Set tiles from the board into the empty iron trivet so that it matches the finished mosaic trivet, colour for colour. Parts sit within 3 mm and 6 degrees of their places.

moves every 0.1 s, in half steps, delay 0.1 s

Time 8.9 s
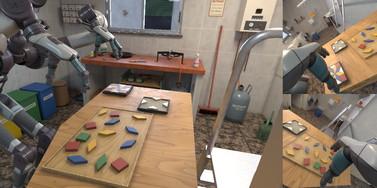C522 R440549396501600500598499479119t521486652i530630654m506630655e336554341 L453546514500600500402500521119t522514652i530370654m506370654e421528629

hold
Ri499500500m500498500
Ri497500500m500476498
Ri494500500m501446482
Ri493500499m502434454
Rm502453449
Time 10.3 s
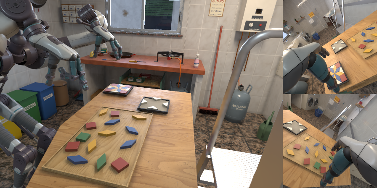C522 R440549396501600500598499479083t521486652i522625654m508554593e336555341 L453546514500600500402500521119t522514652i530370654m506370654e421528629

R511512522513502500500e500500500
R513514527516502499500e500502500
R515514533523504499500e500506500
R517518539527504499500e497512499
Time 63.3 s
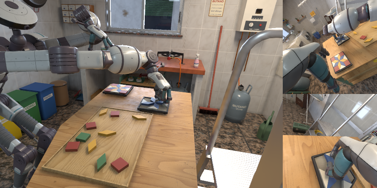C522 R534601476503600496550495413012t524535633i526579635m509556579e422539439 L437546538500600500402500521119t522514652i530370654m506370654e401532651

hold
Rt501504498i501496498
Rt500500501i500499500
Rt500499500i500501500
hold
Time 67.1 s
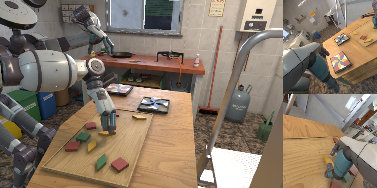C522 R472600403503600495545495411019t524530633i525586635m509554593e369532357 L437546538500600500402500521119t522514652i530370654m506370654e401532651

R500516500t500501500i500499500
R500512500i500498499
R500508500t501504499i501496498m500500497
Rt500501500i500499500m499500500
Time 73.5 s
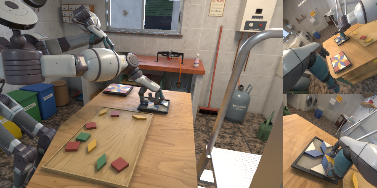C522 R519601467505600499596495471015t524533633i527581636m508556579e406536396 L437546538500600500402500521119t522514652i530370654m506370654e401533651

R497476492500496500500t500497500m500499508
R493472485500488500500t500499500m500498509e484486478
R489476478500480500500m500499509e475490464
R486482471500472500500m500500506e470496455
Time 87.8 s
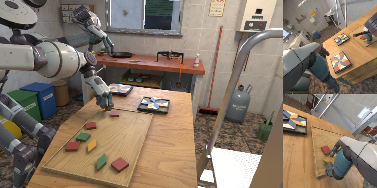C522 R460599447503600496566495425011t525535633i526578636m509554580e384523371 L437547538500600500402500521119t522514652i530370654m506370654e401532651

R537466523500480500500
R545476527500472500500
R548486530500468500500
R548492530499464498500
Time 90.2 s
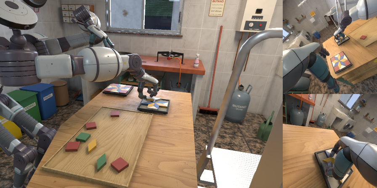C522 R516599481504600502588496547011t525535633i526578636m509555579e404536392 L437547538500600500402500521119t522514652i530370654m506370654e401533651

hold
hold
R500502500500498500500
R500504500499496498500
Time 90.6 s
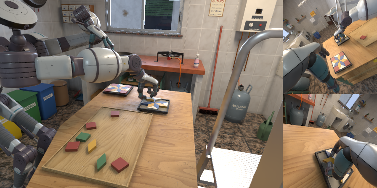C522 R516599481504600502588495547011t525535633i526578636m509555579e404537392 L437546538500600500402500521119t522514652i530370654m506370654e401532651

R500506500499496498500
R500506500
R500506500
R501506497
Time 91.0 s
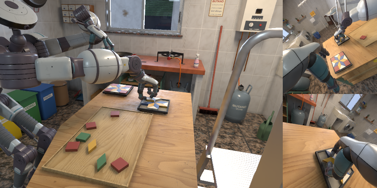C522 R516600481505600502587495549011t525535633i526578636m509555579e404538392 L437546538500600500402500521119t522514652i530370654m506370654e401532651

R501508497
R501508497
R499506498
hold
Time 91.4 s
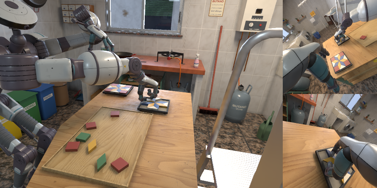C522 R516601481505600502587495549011t525535633i526578636m509555579e404539392 L437546538500600500402500521119t522514652i530370654m506370654e401532651

R500502500
hold
hold
Rt500504498i501495498
Rt500499500i500499500
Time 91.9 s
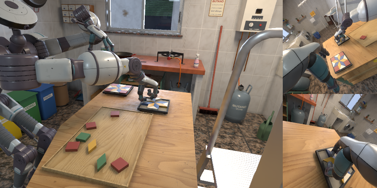C522 R516601481505600502587495549011t525535633i526578636m509555579e404540392 L437546538500600500402500521119t522514652i530370654m506370654e401532651

Ri500501500
hold
Rt500498501i500502500
Ri500502500
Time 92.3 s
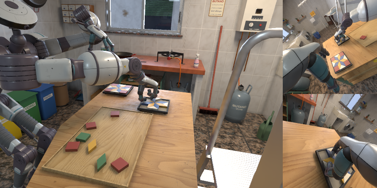C522 R516602481505600502587495549012t525535633i526579636m509555579e404540392 L437546538500600500402500521119t522514652i530370654m506370654e401532651

Rt500497501i500502500
Rt500496500
R499492496t500494501i499503500
R496478489t500493501i499505500m500499505e490484489
R485466469502502499500t500497500m500499509e480478473
R468466443500504500500t500501499i500502499m500499509e465480451
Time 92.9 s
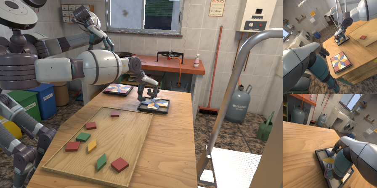C522 R516600481505600502587495549019t525529634i526583636m509555579e404538391 L437547538500600500402500521119t522514652i530370654m506370654e401533651

R457476422500504500500t500503499m500500507e451484434
R451486409501506502500m500500505e442492427
R449496403501508502500e437498426
R449498403501508502500e431500426
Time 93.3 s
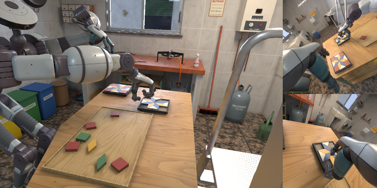C522 R507594465505600502589494546020t524530633i525586635m509554591e394535378 L437546538500600500402500521119t522514652i530370654m506370654e401533651

R449498403501506502500e428502429
R449500403501506502500e430504437
R449500403501508502500e427502440
R449500403499508503500e427504444
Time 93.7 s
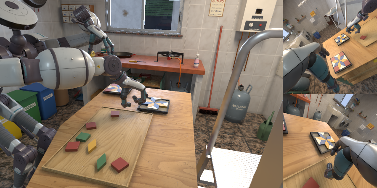C522 R496594445506600502591494541020t524530633i525586635m509554592e378535363 L437546538500600500402500521119t522514652i530370654m506370654e401533651

R448502401499506503500e423510446
R449498403501506502500e420506449
R449500403501508502500e419508453
R449498403498508501500e421508459
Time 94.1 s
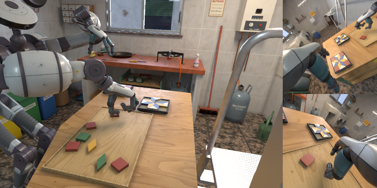C522 R485594424505600502593494536020t524530633i525586635m509554592e361537352 L437547538500600500402500521119t522514652i530370654m506370654e401533651

R449500403498506501500e420510461
R449500403501506502500e421510465
R450504407501508502500
R453504410501508502500
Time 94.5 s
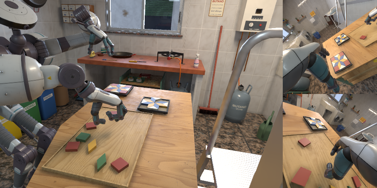C522 R473594403506600501595494531020t524530633i525586635m509554592e343539343 L437547538500600500402500521119t522514652i530370654m506370654e401533651

R456510420499506503500
R463516434499506503500
R477520455
R487524475500502500500e479500494
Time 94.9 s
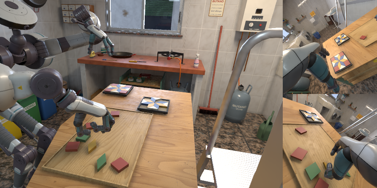C522 R465595388505600501596495527020t524530633i525586635m509554592e329543339 L437546538500600500402500521119t522514652i530370654m506370654e401533651

R494520489e491498499
R499510496
R500504500
hold
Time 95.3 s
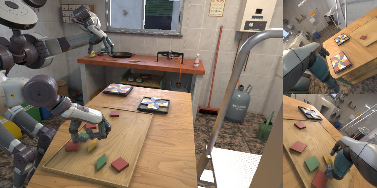C522 R462600383505600501597495525020t524530633i525586635m509554592e326543338 L437546538500600500402500521119t522514652i530370654m506370654e401532651

hold
R500506500500502500500
R500514500
R500518500
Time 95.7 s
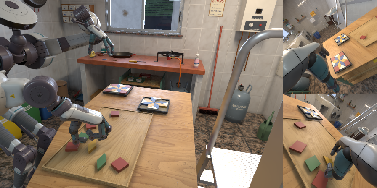C522 R462601383505600501597495524020t524530633i525586635m509554592e326543338 L437546538500600500402500521119t522514652i530370654m506370654e401532651

R500516500t500501500i500499500
R500512500
R500508500t500503499i500496499m500500498
R500504500t499500500i500500501m500501501
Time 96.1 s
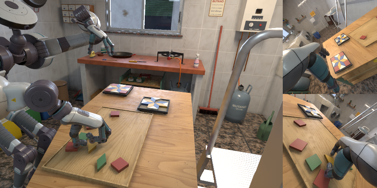C522 R462604383505600501597495524018t525531633i525585635m509554592e326544338 L437546538500600500402500521119t522514652i530370654m506370654e401533651

Rt500503500i500498500m500501500
Rt500501501m500500501
Rt500504501i501495500
Rt500504500
Rt500504500i501495501
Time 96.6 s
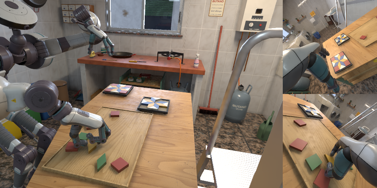C522 R462604383505600501597495524016t524532633i526583635m509554592e326545338 L437546538500600500402500521119t522514652i530370654m506370654e401532651

Rt500503500i500496500
Rt500498500i500499500
Rt500502498i500497498m500500499
Rt500505497i501494496m500500496
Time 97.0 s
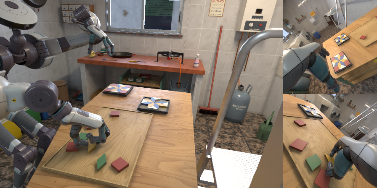C522 R462604383505600501597495524011t524534634i526578636m509554592e327545338 L437546538500600500402500521119t522514652i530370654m506370654e401532651

Rt501508497i502492496
Rm500500496
Rt501508497i502491496m500500496
Ri501491496m500500496
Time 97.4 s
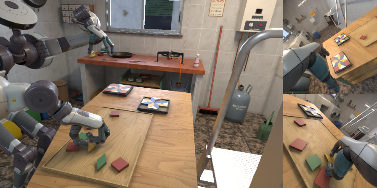C522 R462604383505600501597495524011t524535633i527578635m509554588e327545338 L437546538500600500402500521119t522514652i530370654m506370654e401532651

Rm500500496
R500498500
R500482500m500500496
R504462505
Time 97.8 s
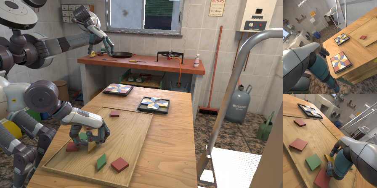C522 R462603383505600501597495524011t525535634i527578635m509554583e326545338 L437546538500600500402500521119t522514652i530370654m506370654e401533651

R517450526501502502500
R534450552499506503500m500501498
R550462574498508501500e570472519
R559478588500512500500e581470528
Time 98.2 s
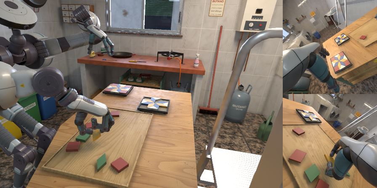C522 R467594390504600501598496522011t525535634i527578635m509555580e332542340 L437546537500600500402500521119t522514652i530370654m506370654e401532651

R561494594500514500500e587476532
R561498594499514498500e589478538
R560500592499514498500e590480544
R561500594499514498500e592482549
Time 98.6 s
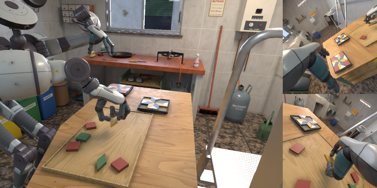C522 R478592407504600501599496513012t525535634i527578635m509555579e350536346 L437547538500600500402500521119t522514652i530370654m506370654e401533651

R561502594499514498500e589486553
R563500593499514498500e592488560
R563500593497516499500e589486565
R561500594499516498500e587486570
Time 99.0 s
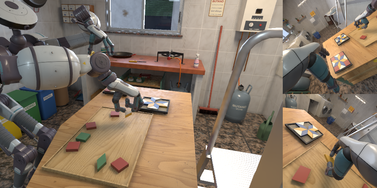C522 R493592429504600500600496501012t525535634i527578635m509555579e369533357 L437547538500600500402500521119t522514652i530370654m506370654e401533651

R561500594499514498500e584490575
R560500592499514498500e581492578
R561500594499514498500e577494586
R561500594499514498500e575492591
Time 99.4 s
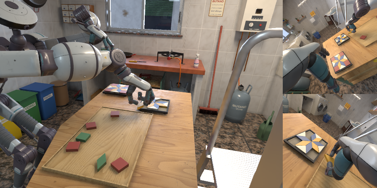C522 R507592449504600500599496490012t525535634i527578635m509555579e388531373 L437546538500600500402500521119t522514652i530370654m506370654e401533651

R561502594499514498500
R561502594499514498500
R559504590499514498500e561504602
R555508583497514499500e553500603
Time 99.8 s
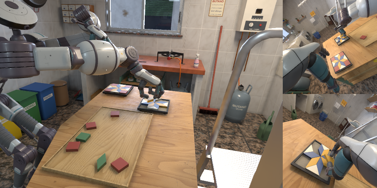C522 R518592466504600499598496481011t525535634i527578635m509555579e404530393 L437546538500600500402500521119t522514652i530370654m506370654e401532651

R546514569497514499500e542508589
R537522555499510498500e532514571
R523528532499506498500
R513522515
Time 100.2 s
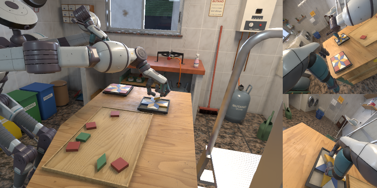C522 R529596482504600498596496472011t525535634i527578635m509555579e414532413 L437546538500600500402500521119t522514652i530370654m506370654e401533651

R503516503499502498500
hold
hold
hold
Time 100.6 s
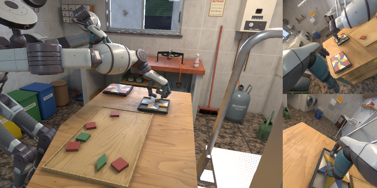C522 R530598483504600498595495470011t525535634i527578635m509555579e415534416 L437546537500600500402500521119t522514652i530370654m506370654e401532651

R499502498
R499504498502498499500
R501506497501496497500
R501508497
R499508498500498500500
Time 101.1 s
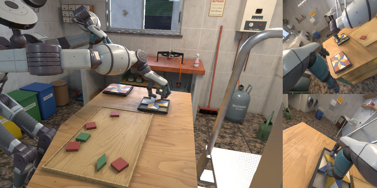C522 R530599483505600499596494472012t525535634i527578635m509555579e415534414 L437546538500600500402500521119t522514652i530370654m506370654e401532651

R500508500
R500506500
R500506500
R500506500
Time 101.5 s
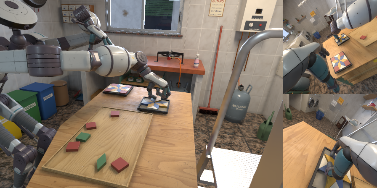C522 R530601483505600499596495473012t525535634i527578635m509555579e415535414 L437546538500600500402500521119t522514652i530370654m506370654e401532651

hold
hold
Rt500504498i501496498
Rt500499500i500499500
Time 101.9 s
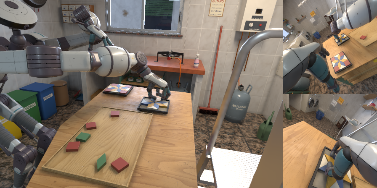C522 R530601483505600499596495473011t525535634i527578635m509555579e415536414 L437546538500600500402500521119t522514652i530370654m506370654e401532651

Ri500501500
hold
Rt500498501i500502500
hold
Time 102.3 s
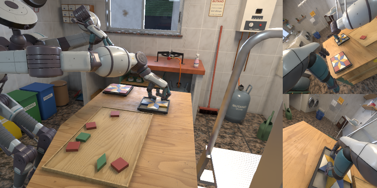C522 R530601483505600499596495473013t525534633i527580635m509555579e415536414 L437546538500600500402500521119t522514652i530370654m506370654e401532651

Rt500497501i500502500
Rt500496501
R495494497t500494501i499503500
R489478493500498500500t500491501i499507500m500499505
R470466478500496500500t500490501i499510500m500500507
R444466459500492500500t500495499i499508500m500500507e466472429
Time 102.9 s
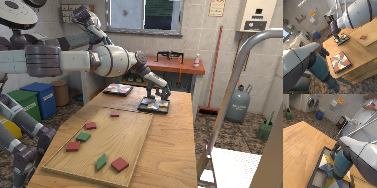C522 R529600482505600499596495473021t524528634i526584636m509555580e414535413 L438547538500600500402500521119t522514652i530370654m506370654e401532651

R424476443501490502500t500500499m500500507e453472408
R413486434501488502500m500500506e443480399
R408494432501486502500m500500505e435490393
R406498432501486504500e427494396
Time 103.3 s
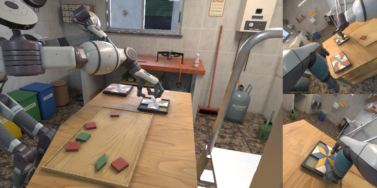C522 R517595474505600499597494478029t524524634i525592636m509554589e405530395 L437546538500600500402500521119t522514652i530370654m506370654e401533651

R406502432501486504500e426496404
R406500434501486504500
R406502434499486504500
R411504435499486504500
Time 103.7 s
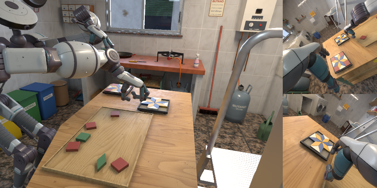C522 R494594458506600499599494490028t524524633i525592636m509555592e388529374 L437547538500600500402500521119t522514652i530370654m506370654e401533651

R422510442499486504500e425506434
R434518453501488504500e433510444
R453522467501490504500e451510461
R472528480
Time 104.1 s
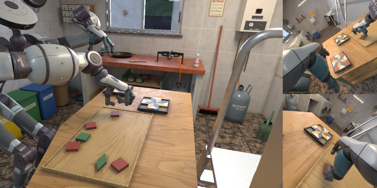C522 R478596446505600499600495500028t524524633i525592636m509555592e372531360 L437546538500600500402500521119t522514652i530370654m506370654e401533651

R489522491
R497512497
hold
hold
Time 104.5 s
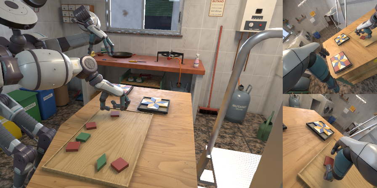C522 R474600444503600500600497502028t524524633i525592636m509555592e369533357 L437547538500600500402500521119t522514652i530370654m506370654e401532651

R500500500
R500504500
R502512499
R502516499
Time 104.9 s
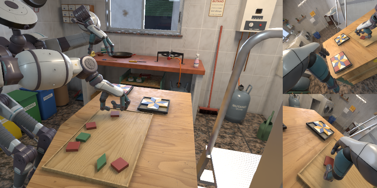C522 R474601444503600500600497502028t524524633i525592636m509555592e369533357 L437546538500600500402500521119t522514652i530370654m506370654e401532651

R502516499
R500512500i500501500
R500510500t500502500i500498499
Rt500501500i500499500
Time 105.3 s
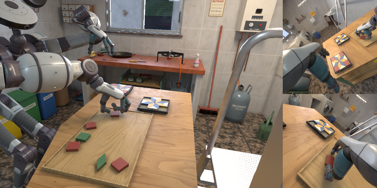C522 R474603444503600500600497502028t524524633i525592636m509555592e369535357 L437546538500600500402500521119t522514652i530370654m506370654e401532651

Rt500502499i500498499
Rt500504499i500496499m500500497
Rt500503500i500497500m500500501
Rt500504501i501496501m500500501
